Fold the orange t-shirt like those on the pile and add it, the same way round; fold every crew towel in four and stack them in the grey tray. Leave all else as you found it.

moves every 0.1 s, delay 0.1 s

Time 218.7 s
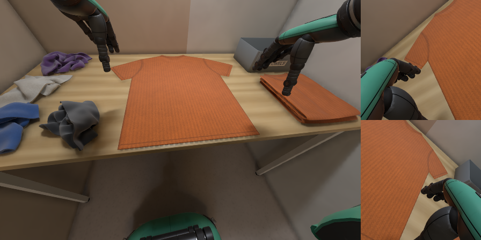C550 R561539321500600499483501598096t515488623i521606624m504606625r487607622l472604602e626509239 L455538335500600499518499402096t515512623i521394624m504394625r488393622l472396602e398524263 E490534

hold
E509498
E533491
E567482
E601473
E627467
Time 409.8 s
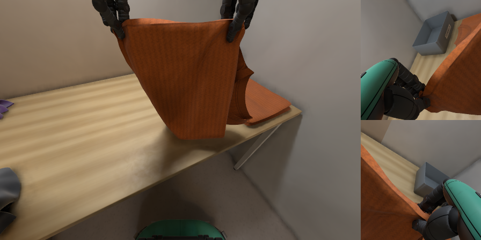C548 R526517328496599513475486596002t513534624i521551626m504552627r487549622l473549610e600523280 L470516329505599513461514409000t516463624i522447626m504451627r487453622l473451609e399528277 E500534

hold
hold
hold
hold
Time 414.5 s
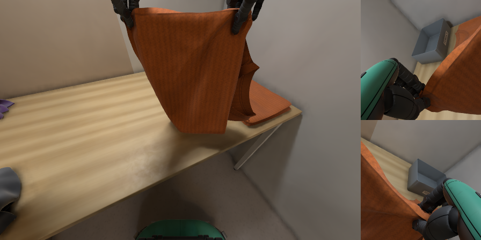C548 R528512328498599515486485598002t513534624i521550626m504552627r487549622l473549610e600518280 L474512337502599517450516415000t516463624i522447626m504451626r487453622l473451609e405526281 E500534

R503490500501509500500e498485497 L512491522504510504500
R503492500501510500500e498484496 L513492523504511504500e510495504
R503491500501511500500e497481495 L514492524505512504500e518492508
R503493500501512500500e496481495 L514494526506513505500
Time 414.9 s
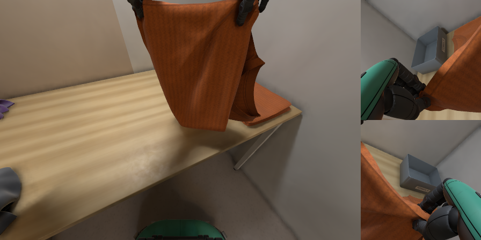C548 R529509328500599516498484599002t513535624i521550626m504552627r487549622l473549610e599512278 L479509346500598522437517424000t517463624i522447626m504452626r487453622l473451609e411522285 E500534

R501493500501513500500e494479495 L515495527506514505500
R500497500501513499500e495480494 L515497529506514505500
R499498501501513499500t509543476e493481495 L516499530506514505500
R496500503501513500500e490482497 L517502532506514504500
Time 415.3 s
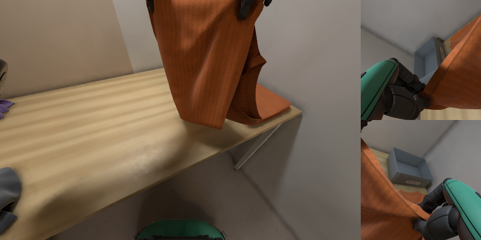C548 R530507328503599516516483597001t512535624i521550626m504552627r487549622l473549610e597504276 L485507358498596529423517439000t517462624i522447626m504452626r487453622l473451609e420520289 E500534

R493503505500513500500e488482498 L518504533507513503500
R490506508500513500500e484482500 L517506533507512503500
R489508509500513500500e481483501 L516509531507512503500
R488509508500513500500e481485501 L514511527506513503500
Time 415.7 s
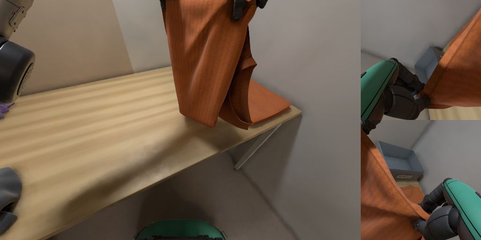C548 R528508331506598516534483593001t512535624i521550626m504552627r487549622l473549610e592497275 L492508372499593537412517456000t517462624i522447626m504453626r488453622l473451609e432517291 E500534

R489510505500512500500e481485500 L511511521506513503500
R491511502500509500500e486487498 L506511512505510502500
R492512499500506500500e491489496 L501513504503506502500
R493517496499504501500e495492496 L497518500500502501500
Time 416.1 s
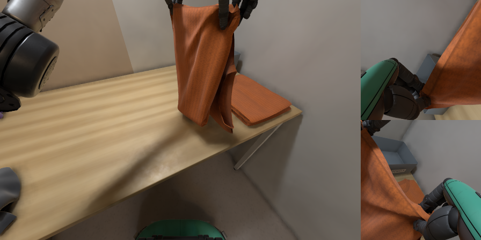C548 R524512333509598515548483586001t511535624i521550625m504553627r487549622l473549610e585491275 L497512381502590543405516472000t518462624i522447627m505455625r488453622l473451609e442515292 E500534

R492521495e498493496 L494521498
R493524496499500501500e499495497 L491525496498500501500
R491525496498499501500e498499500 L490525494497500501500
R490526494e497503504 L489526494497499501500
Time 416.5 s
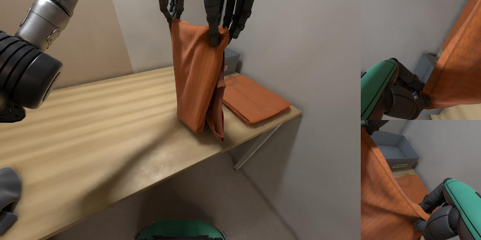C548 R521521332508599514552484584001t511535624i521550625m504553627r487549622l473549610e583488274 L495521381502590543404514475000t518462624i522446627m505455625r488453622l473451609e436522293 E500534

R489524493499500501500 L488524495497499500500
R487522493499500501500 L486522494497500500500
R485521492 L484521492496500500500
R483520490498500501500 L482520490
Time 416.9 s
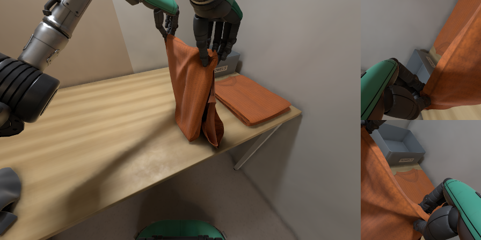C548 R517530330507599512552486584001t511535624i521550625m504553627r487549622l473549610e582490276 L491530378501592540405513473000t518462624i522446627m505455625r488453622l473451609e429530292 E500534

R481520489 L481520490497500500500
R479520488 L479520489496499500500
R477519488499500501500 L478519488496499500500
R476519487e480501506 L476519488497500501500
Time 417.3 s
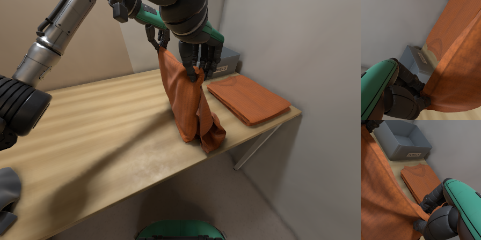C548 R510539326506599510552488585001t511535624i521550625m504553627r487549622l473549610e576492280 L484539374501593536405512473000t518462624i522446627m505455625r488453622l473451609e421537290 E500534

R476519487498500501500 L476519488497500501500
R476520487 L476520487496500500500
R477520487 L476519488496500500500
R478521487499500501500 L477521488496500500500
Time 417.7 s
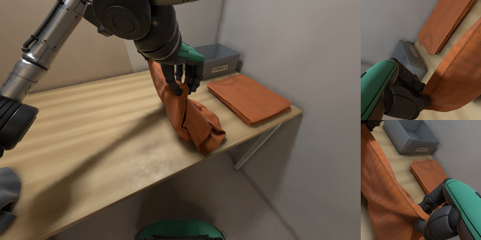C548 R499548320506600508552490585001t511535624i521550625m504553627r487549622l473549610e567492282 L473548368501595531405510471000t518462624i522446627m505455625r488453622l473451609e412542285 E500534

R478521488 L478521489496500501500
R478522488498500501500 L479522489496500501500e482508485
R479523488 L478523489496499501500
R479523488499500501500 L478524488496499500500
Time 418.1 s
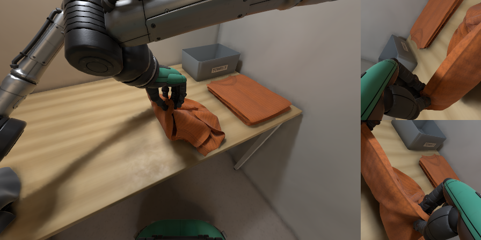C548 R490557315505600507552492585001t511535624i521550625m504553627r487549622l473549610e558496285 L464557363500597526405508471000t518462624i522446627m505455625r488453622l473451609e405547280 E500534

R478524488499500501500 L478524488497500500500
R478524488498500501500 L478524489497500500500
R478524488e480522508 L478524489496500501500
R479524488499500501500e482532512 L479523489496500501500
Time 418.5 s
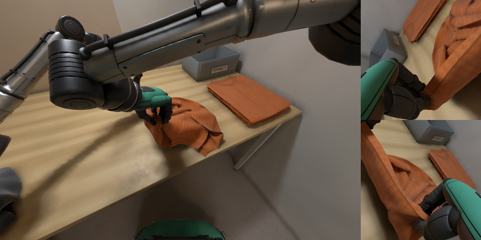C548 R481567310504600505552494585001t511535624i521550625m504553627r487549622l473549610e548501287 L455567359500598522405507469000t518462624i522446627m505455625r488453622l473451609e398551274 E500534

R480523489499500502500e485537511 L480523490496500500500
R482522490e484536508 L481522491496500500500
R483519491499500501500e486531505 L483519492497500500500
R485519491 L485518492497500501500
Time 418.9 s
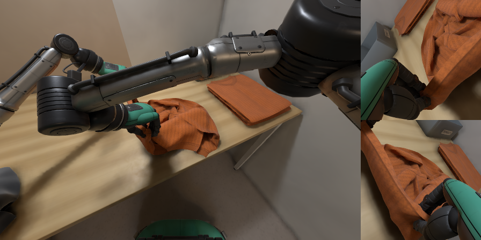C548 R473577305503600504552496585001t511535624i521550625m504553627r487549622l473549610e541514291 L446577354500599516405505469000t518462624i522446627m505455625r488453622l473451609e394554268 E500534

R487517492499500501500 L486517492497500501500
R489514493e491517500 L488514494498500501500
R490513494499500501500e491520500 L490513494498499501500
R491512495e494518500 L491511495498500501500
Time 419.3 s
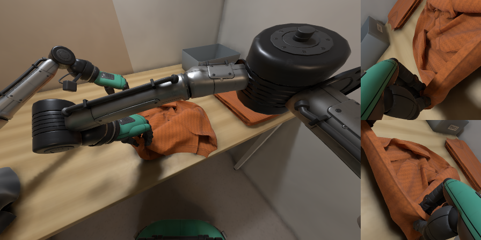C548 R467584302502600502552497585001t511535624i521550625m504552627r487549622l473549610e536522291 L440584351499599513405503469000t518462624i522446627m505455625r488453622l473451609e391556264 E500534

R492511495499500501500e493510499 L492511496498500501500
R493509496 L493509497
R494508496 L494508497498500500500
R495506497 L495506497
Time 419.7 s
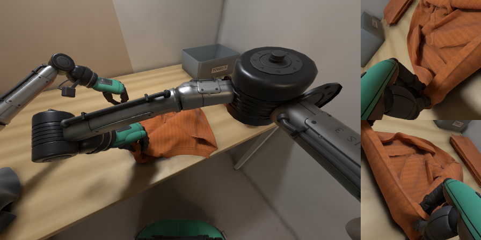C548 R463588300501600501553499585001t511535624i521550625m504552627r487549622l473549610e532527291 L437588349498599511405501468000t518462624i522447627m505455625r488453622l473451609e390556262 E500534

R496506498499500501500e499510500 L496505497
R496504498e499513500 L497504498499500501500
R497503498e499512500 L497503499
R498502498e500507500 L498502499
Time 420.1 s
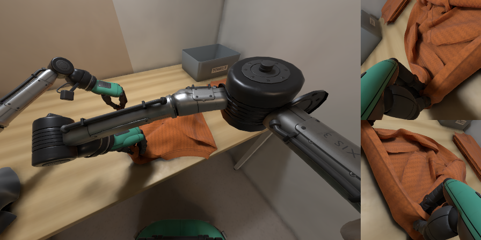C548 R462591300500600500553500585001t511535624i521550625m504552627r487549622l473549610e531531291 L435591348498600509405500469000t518462624i522447627m505455625r488453622l473451609e389557261 E500534

R499502499 L499501499
hold
L500500500
hold
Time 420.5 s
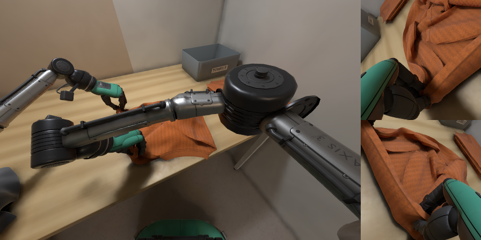C548 R461591299500600500552500585001t511535624i521550625m504552627r487549622l473549610e531533291 L435591348497600508405500468000t518462624i522446627m505455624r488453622l473451609e389557261 E500534

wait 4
L501500500
hold
hold
hold
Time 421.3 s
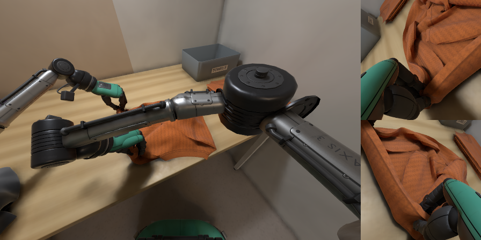C548 R461591299500600500552500585001t511535624i521550625m504552627r487549622l473549610e531533291 L435592348497600508405500468000t518462624i522446627m505455624r488453622l473451609e389557261 E500534

Rt509539480i497478489m501487492r501501500l499502500 Lt503463480i496525488m500506495r500497500l499498500
Rt506518493i499497498m500502497r500512501l497512501 Lt500484493i498507496m499491500r499486501l496488502
Rt504492500i500521502m499518499r500523501l498525501 Lt498512500i499485500m500476502r499476501l499474501
Rt503481501i500525500m498521499r500523499l500526500 Lt498524501i499479499m500470502r500478500l501476500
Rt503476502i499523499m499520499r501514499l502517499 Lt498529501i499479498m501478500r501483499l502484499
